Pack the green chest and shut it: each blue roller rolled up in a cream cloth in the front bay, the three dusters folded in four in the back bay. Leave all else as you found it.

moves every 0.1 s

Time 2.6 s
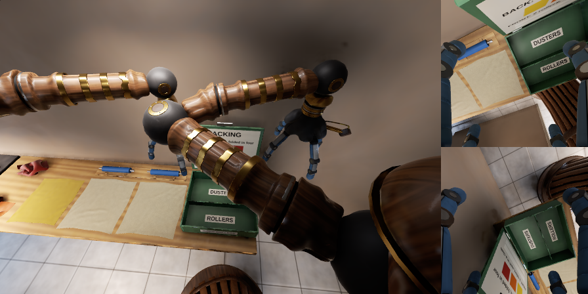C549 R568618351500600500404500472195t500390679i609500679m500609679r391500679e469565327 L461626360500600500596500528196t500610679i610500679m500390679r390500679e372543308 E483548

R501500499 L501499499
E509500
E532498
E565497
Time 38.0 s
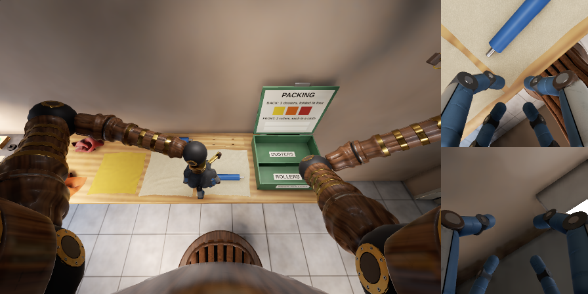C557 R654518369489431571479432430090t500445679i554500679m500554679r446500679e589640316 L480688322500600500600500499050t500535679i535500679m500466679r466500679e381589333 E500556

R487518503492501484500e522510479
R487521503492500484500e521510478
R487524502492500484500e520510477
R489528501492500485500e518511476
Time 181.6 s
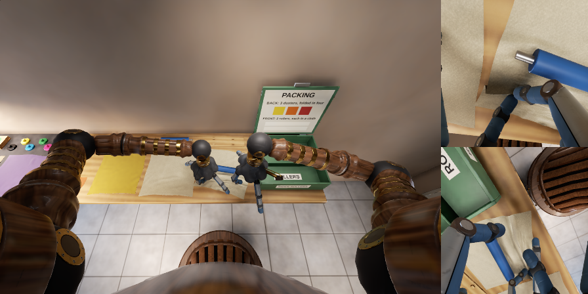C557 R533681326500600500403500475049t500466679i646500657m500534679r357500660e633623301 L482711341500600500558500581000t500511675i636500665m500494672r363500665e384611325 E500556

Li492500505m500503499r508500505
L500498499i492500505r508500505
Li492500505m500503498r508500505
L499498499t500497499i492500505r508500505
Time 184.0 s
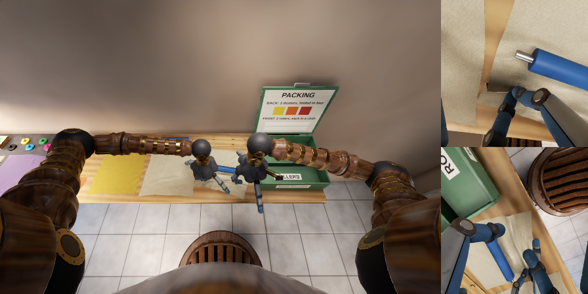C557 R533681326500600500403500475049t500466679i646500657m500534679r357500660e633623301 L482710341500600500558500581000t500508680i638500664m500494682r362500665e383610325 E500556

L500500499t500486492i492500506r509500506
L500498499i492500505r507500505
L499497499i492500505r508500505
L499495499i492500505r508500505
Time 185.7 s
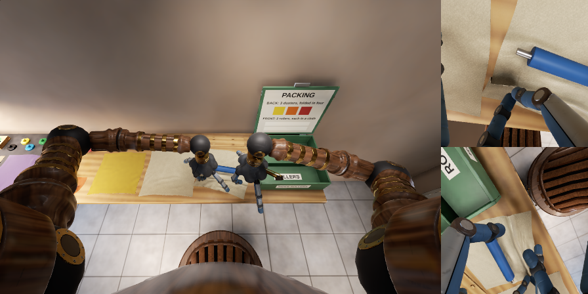C557 R533681326500600500403500475049t500466679i646500657m500534679r357500660e633623301 L482704341500600500558500581000t500507679i638500664m500491680r361500664e382607326 E500556

hold
Li499500500r499500499
Li499500501
Lt500498498i499500501r499500499
Lr501500501
Li499500501r503500502
Li497500502m500506496
R504497499 L501499499500499500500t500498499i499500501m500505497r501500500
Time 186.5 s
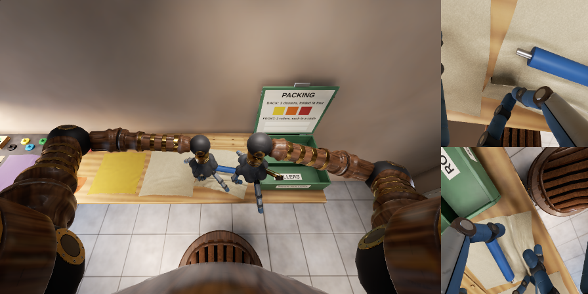C557 R533681326500600500403500475049t500466679i646500657m500534679r357500660e633623301 L482704341500600500558500581000t500507678i637500665m500491680r363500665e382607326 E500556

R511494499 L503498499500497500500t500500499i504500497m500502498r495500496
R518492499 L505497499500495500500t500507500i509500493m500495499r492500493
R523490499 L506496498500495500500t500508500i509500492m500494499r492500493
R526489498 L507496498501495500500m500494500
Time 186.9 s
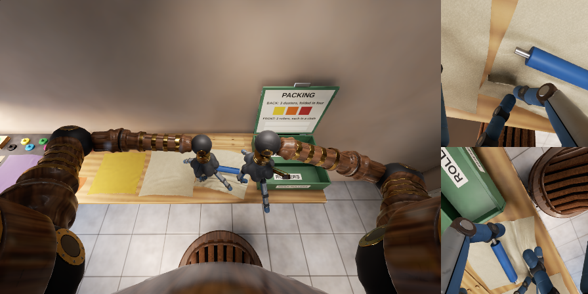C557 R540678326500600500403500475049t500466679i646500657m500534679r357500660e639620297 L483703341500600499553500585004t500512678i643500660m500489678r357500660e383608326 E500556

R528489499 L508496498501496500500t500504501i503500497m500495501r497500498
R529489499 L508497498500496500500t500506500m500493500
R528489499 L508498498500495500500t500503500m500497500
R527490499 L509498498500495500500t500505500m500494500
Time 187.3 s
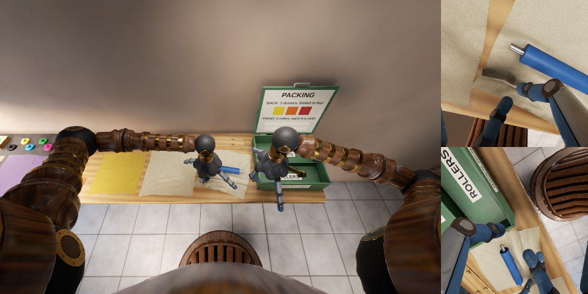C557 R552673326500600500403500475049t500466679i646500657m500534679r357500660e649613288 L487702340500600500547500588017t500519678i646500657m500482679r353500657e386610327 E500556

R526492499 L509498498500495500500t500502500m500498500
R524494499 L509498498500495500500t500505500m500494500
R522495499 L509499498500495500500t500502500m500499500
R521495499 L510500498500495500500t500505500m500494500
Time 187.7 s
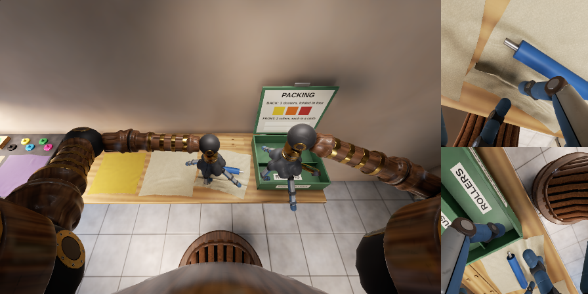C557 R563670325500600500403500475049t500466679i646500657m500534679r357500660e656608279 L491701340500600500540500592026t500523678i646500657m500478679r354500657e389612328 E500556

R521496499 L511500497501494500500t500501500m500499500
R521496499 L511499497501494500500t500506500m500493500
R520497499 L511499497500494500500t500502500m500498500
R519497499 L510500497500494500500t500506500m500493500
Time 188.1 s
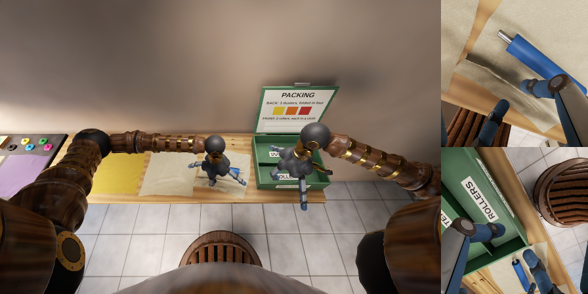C557 R573669325500600500403500475049t500466679i646500657m500534679r357500660e661603270 L496701339500600500532500595035t500528678i646500657m500473679r354500657e394615329 E500556

R517497499 L509500498500494500500t500501500m500498500
R513498499e504498488 L508499498500494500500t500506500m500494500
R509498499 L507499498500495499500
R506498499 L504499499500496499500
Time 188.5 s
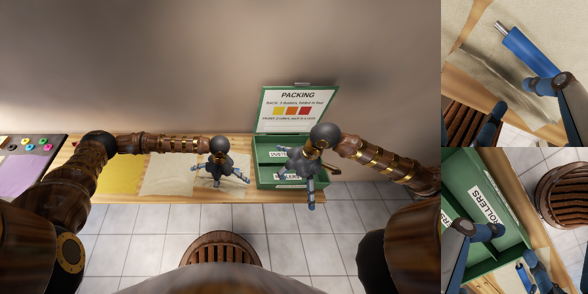C557 R579668325500600500403500475049t500466679i646500657m500534679r357500660e663601264 L500701339500600500523500597045t500533678i646500657m500468678r354500657e397618329 E500556

hold
L499500499
hold
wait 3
R498499498 L498499499
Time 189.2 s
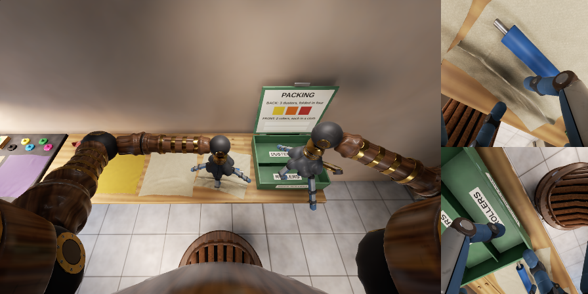C557 R580668325500600500403500475049t500466679i646500657m500534679r357500660e663601263 L501701339500600500522500598048t500534678i646500657m500467679r354500657e398618329 E500556

hold
hold
hold
L499502498t500499500m500502500
L499504497499500500500t500494497i496500504m500510496r503500502
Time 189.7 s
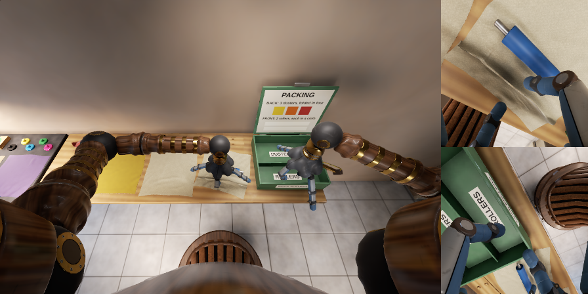C557 R580668325500600500403500475049t500466679i646500657m500534679r357500660e663601263 L500702339500600500522500598047t500534678i646500657m500467679r354500657e397618329 E500556

L499506497t500496500i500500501m500504500r501500500
L499508498499500500500t500497501m500503501r499500499
L499509498498500500500i501500499m500500502
L499508499m500499501
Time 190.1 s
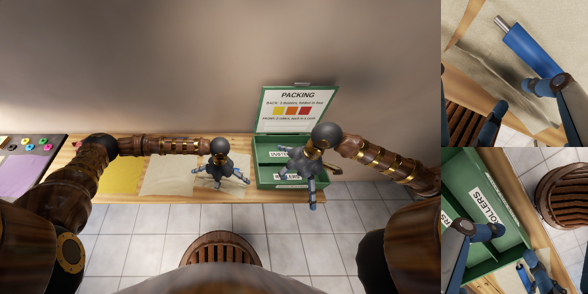C557 R580668325500600500403500475049t500466679i646500657m500534679r357500660e663601263 L500705338500600497521503598038t500529679i644500659m500472679r354500657e398620328 E500556

L499508499t500494498i500499500m500508497r503500503
L499509499t500498500i502500498m500501500r501500500
L499509499t500496498i502500498m500506497r502500501e502507496
L499508499t500492496i498500501m500512494r504500504
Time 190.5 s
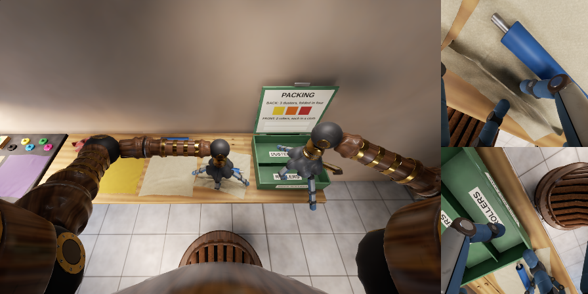C557 R580668325500600500403500475049t500466679i646500657m500534679r357500660e663601263 L500709338500600497522503598031t500526678i643500660m500476678r356500659e398622327 E500556

L499506499t500501501i504500496m500498501r498500499
L499504499i505500496
Lt500505503i503500497
Li505500496
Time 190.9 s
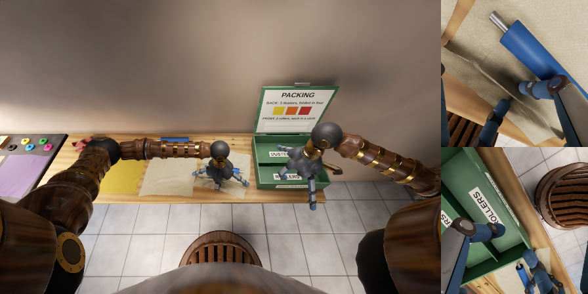C557 R580668325500600500403500475049t500466679i646500657m500534679r357500660e663601263 L500711338500600497522503598030t500524677i644500660m500475678r354500658e398623326 E500556

Lt500504502i502500498
Lt500501501m500502500
L499501500t500497499i497500502m500507497r502500502
Lt500493497i492500506m500514494r506500505
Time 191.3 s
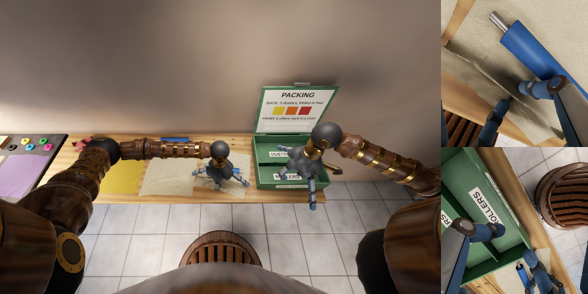C557 R580668325500600500403500475049t500466679i646500657m500534679r357500660e663601263 L500711338500600497522503598028t500523677i645500658m500476678r354500658e398623326 E500556

Lt500492496i492500506m500514493r509500507
Lt500491496i492500506m500513493r508500507
Lt500506504i507500495m500490505r494500495
L500499500t500506504i507500495m500493505r494500495
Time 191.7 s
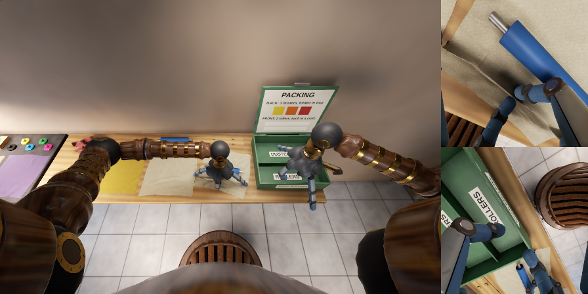C557 R580668325500600500403500475049t500466679i646500657m500534679r357500660e663601263 L500712338500600497522503598007t500515674i638500664m500489672r361500664e399623326 E500556

L500499501t500508505i508500494m500488507r493500494
L499500501t500500501i501500499m500501500r498500498
L499501501t500502502i502500498m500498502r498500498
L499501502t500501501i500500499m500502500
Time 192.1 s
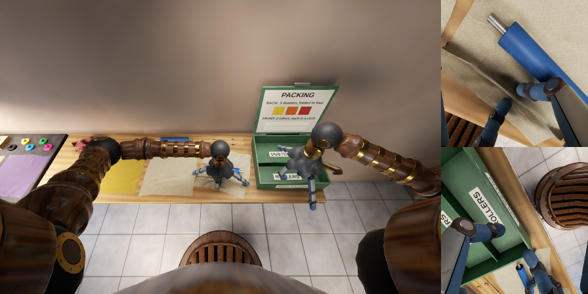C557 R580668325500600500403500475049t500466679i646500657m500534679r357500660e663601263 L501711339500600497522503598018t500518677i645500659m500480677r355500659e399623327 E500556

Lt500495498i496500503m500510495r504500503
L500500501t500503502i501500499m500499501r499500499
L500500501t500497499i499500501m500507497r502500502
L500500501t500491495i495500504m500514492r506500505
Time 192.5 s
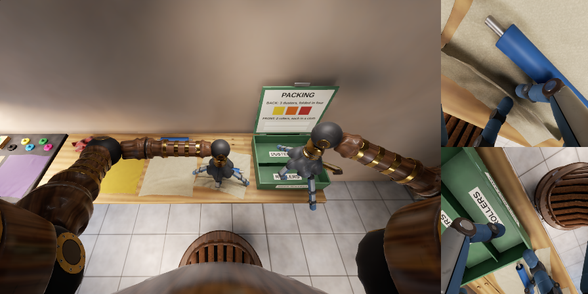C557 R580668325500600500403500475049t500466679i646500657m500534679r357500660e663601263 L501711339500600497522503598013t500516676i644500659m500484677r355500659e399622327 E500556

R499499499 L499500501t500485491i492500506m500524485
L499500501i492500506r508500506
Li492500506m500515490r508500506
Li492500505r508500506
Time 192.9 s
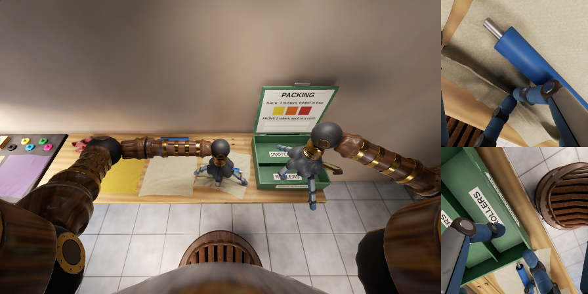C557 R580668325500600500403500475049t500466679i646500657m500534679r357500660e663601263 L501712340500600497522503598000t500511673i635500666m500492672r365500666e399622327 E500556

Li492500505r508500505
L499499500i492500505r508500505
Li492500505r508500505
Li492500504r508500504
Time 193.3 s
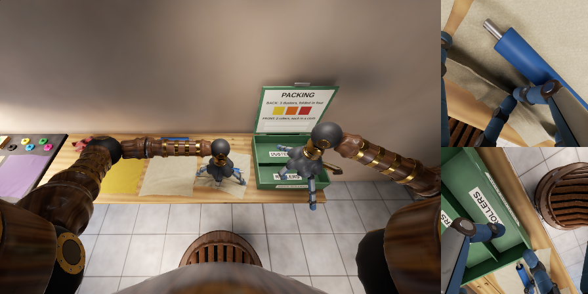C557 R580668325500600500403500475049t500466679i646500657m500534679r357500660e663601263 L501712340500600497522503598000t500511673i625500672m500493672r374500672e399622327 E500556

Li492500504
Li493500504
Li495500503r505500502
hold
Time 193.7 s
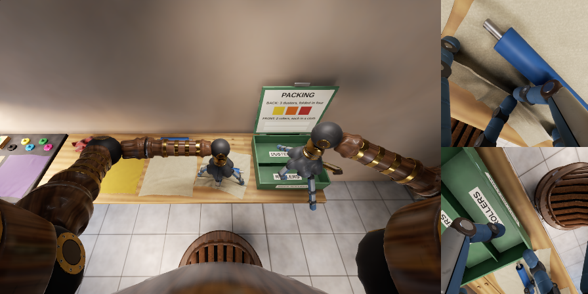C557 R580668325500600500403500475049t500466679i646500657m500534679r357500660e663601263 L501712340500600497522503598000t500511673i617500676m500493672r381500675e399622327 E500556

L500499499
L500498499
L499498499
L499497499
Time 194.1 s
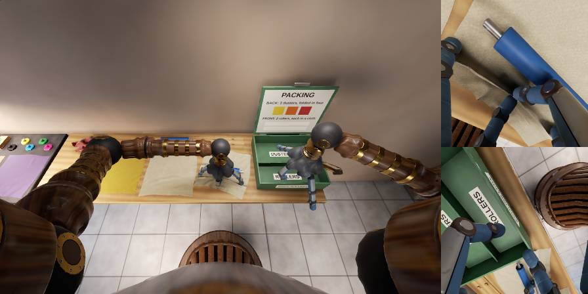C557 R580668325500600500403500475049t500466679i646500657m500534679r357500660e663601263 L501711340500600497522503598000t500511673i616500677m500493672r384500677e399622327 E500556

L499497499
L499497500
L499496500
L499494499
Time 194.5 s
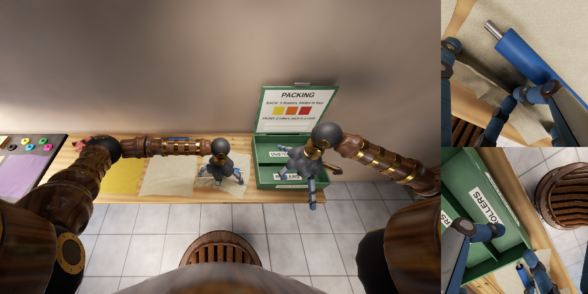C557 R580668325500600500403500475049t500466679i646500657m500534679r357500660e663601263 L501710341500600497522503598000t500511673i616500677m500493672r384500677e399622327 E500556

L499493499
L499493499
L500493500
L500492500
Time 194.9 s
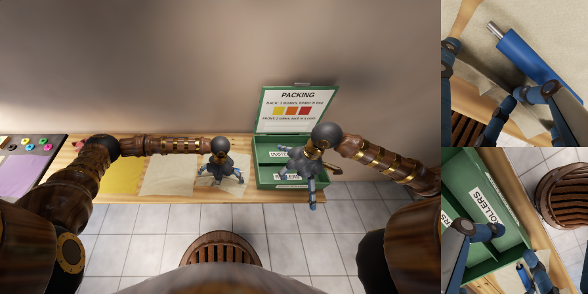C557 R580668325500600500403500475049t500466679i646500657m500534679r357500660e663601263 L501707341500600497522503598000t500511673i616500677m500493672r384500677e399620328 E500556

L499492499
L499492499
L499493500
L499493500
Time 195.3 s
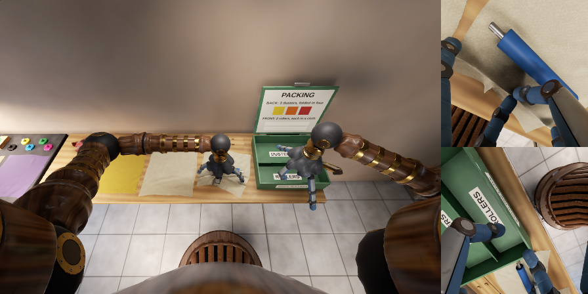C557 R580668325500600500403500475049t500466679i646500657m500534679r357500660e663601263 L501704341500600497522503598000t500511673i616500677m500493672r384500677e399619329 E500556

L499494500
L499496500
hold
hold
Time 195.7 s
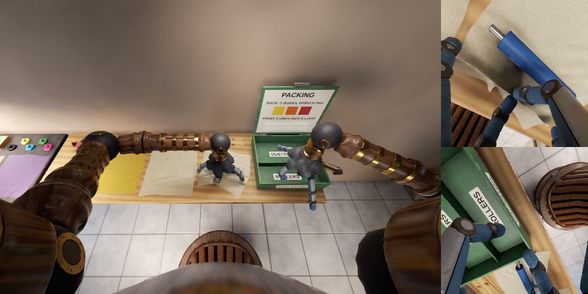C557 R580668325500600500403500475049t500466679i646500657m500534679r357500660e663601263 L501702341500600497522503598000t500511673i616500677m500493672r384500677e398618329 E500556

hold
hold
hold
hold
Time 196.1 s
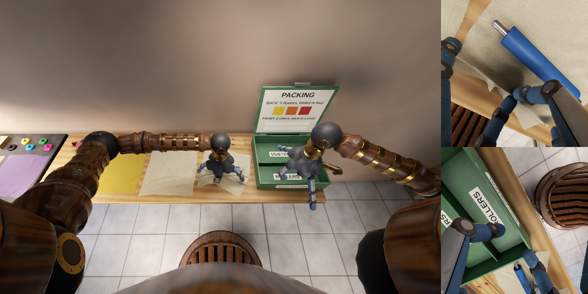C557 R580668325500600500403500475049t500466679i646500657m500534679r357500660e663601263 L501702341500600497522503598000t500511673i616500677m500493672r384500677e398618329 E500556

hold
hold
hold
hold
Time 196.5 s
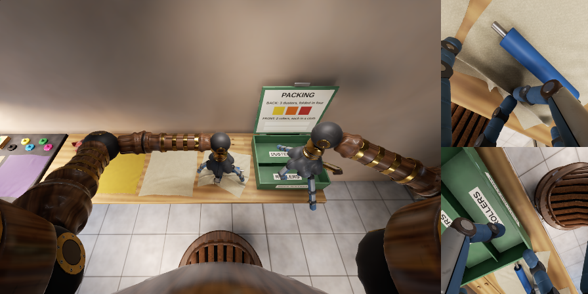C557 R580668325500600500403500475049t500466679i646500657m500534679r357500660e663601263 L501702341500600497522503598000t500511673i616500677m500493672r384500677e398618329 E500556

hold
hold
L500497501
L500494503501499500500
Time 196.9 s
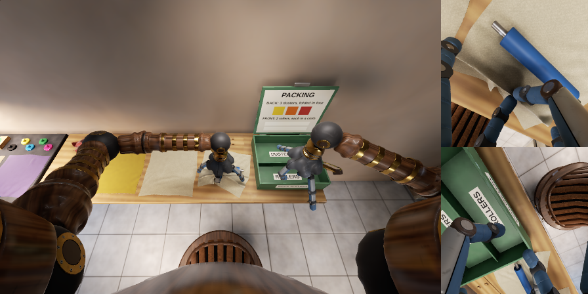C557 R580668325500600500403500475049t500466679i646500657m500534679r357500660e663601263 L501702342500600497522503598000t500511673i616500677m500493672r384500677e399618329 E500556

L500492505
L500491506501499500500
L501491508501499500500
L501492509501499500500
